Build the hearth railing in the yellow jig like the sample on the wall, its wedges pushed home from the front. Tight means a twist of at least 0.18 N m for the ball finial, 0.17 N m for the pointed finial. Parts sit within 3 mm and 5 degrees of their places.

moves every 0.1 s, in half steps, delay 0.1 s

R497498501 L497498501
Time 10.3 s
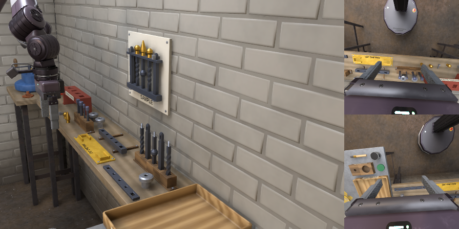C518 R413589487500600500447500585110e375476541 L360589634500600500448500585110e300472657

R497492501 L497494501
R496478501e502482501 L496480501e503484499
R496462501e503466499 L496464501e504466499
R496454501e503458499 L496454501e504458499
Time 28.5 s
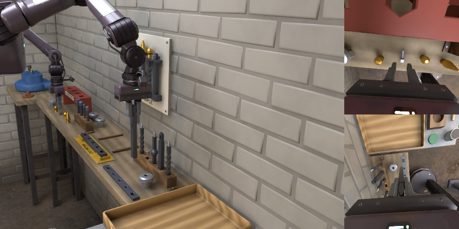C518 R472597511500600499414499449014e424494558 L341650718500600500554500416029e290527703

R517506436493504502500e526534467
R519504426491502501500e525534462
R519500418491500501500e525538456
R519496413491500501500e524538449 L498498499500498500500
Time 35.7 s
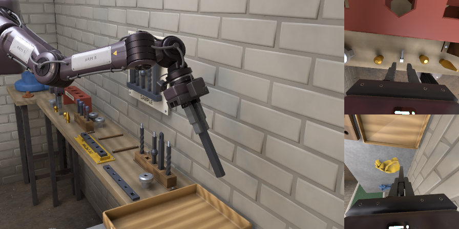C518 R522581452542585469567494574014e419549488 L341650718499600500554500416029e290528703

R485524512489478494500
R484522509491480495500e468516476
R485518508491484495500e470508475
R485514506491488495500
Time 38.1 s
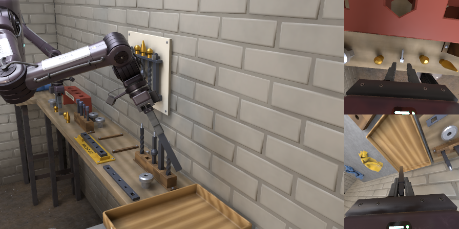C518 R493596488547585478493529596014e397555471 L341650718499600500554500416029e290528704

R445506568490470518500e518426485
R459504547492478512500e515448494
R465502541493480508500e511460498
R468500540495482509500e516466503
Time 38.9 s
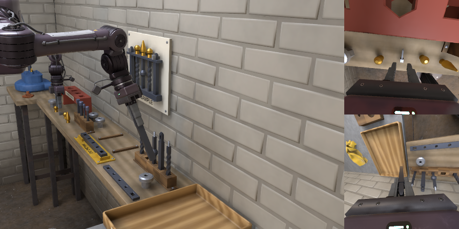C518 R476598510538591482455535583014e402532467 L341650718499600500554500416029e290528703

R473500535496482507500e521478511
R468502544495480509500e526476515
R466502552495476509500e531476521
R462504557494474511500e532474524 Le506502502
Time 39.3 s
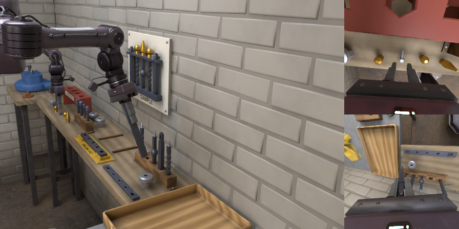C518 R470599520534593484442534574014e406527469 L341650718500600500554500416029e290527704

R454504567494470513500e540474532 Le502504501
R446506579493464515500e547472543
R441510588492458516500e555466557
R441510592494456517500e554456565
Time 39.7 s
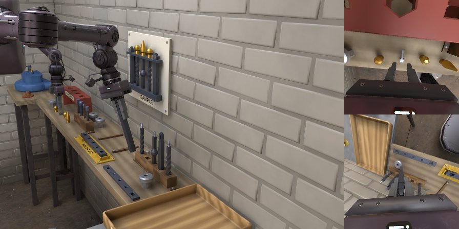C518 R459602536528595487422530554014e414521476 L341650718499600500554500416029e290528703

R441510592495458515500e553450575
R441510588496458513500e548460577
R440510590497456514500e542464582
R440510590499456516500e538470587
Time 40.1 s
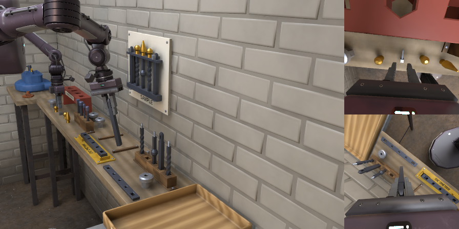C518 R446605556520598491405521524014e425511492 L341650718500600500554500416029e290528703

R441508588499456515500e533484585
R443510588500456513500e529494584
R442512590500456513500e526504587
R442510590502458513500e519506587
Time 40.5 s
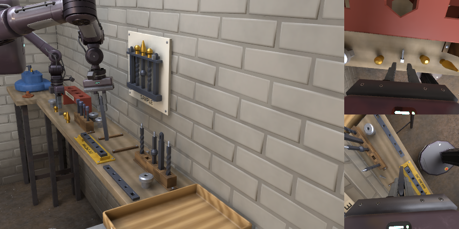C518 R433608576511599495401510490014e432507511 L341650718499600500554500416029e290528703

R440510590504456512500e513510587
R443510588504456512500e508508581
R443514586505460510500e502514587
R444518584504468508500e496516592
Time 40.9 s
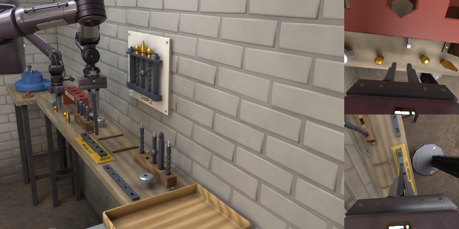C518 R419611597502600499409501458014e435509531 L341650718499600500554500416029e290528703

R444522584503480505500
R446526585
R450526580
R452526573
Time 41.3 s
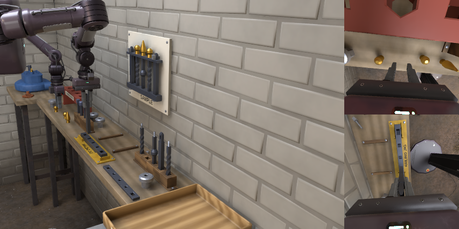C518 R407617616499600500415499447014e433514552 L341650718500600500554500416029e290528703

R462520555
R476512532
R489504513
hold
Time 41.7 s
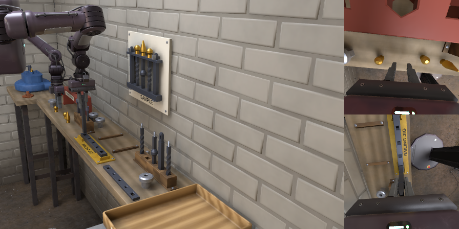C518 R400622627499600500415499447014e428520565 L341650718500600500554500416029e290528703

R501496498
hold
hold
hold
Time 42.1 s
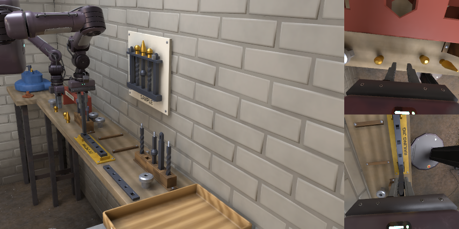C518 R400622627499600500415499447014e427520566 L341650718500600500554500416029e290528703

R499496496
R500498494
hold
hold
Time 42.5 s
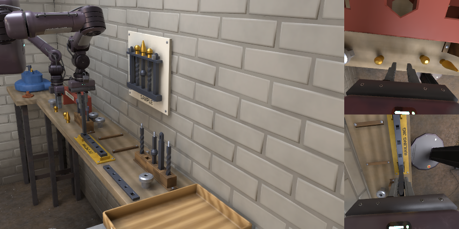C518 R400622627499600500415499447014e428520566 L341650718500600500554500416029e290528703

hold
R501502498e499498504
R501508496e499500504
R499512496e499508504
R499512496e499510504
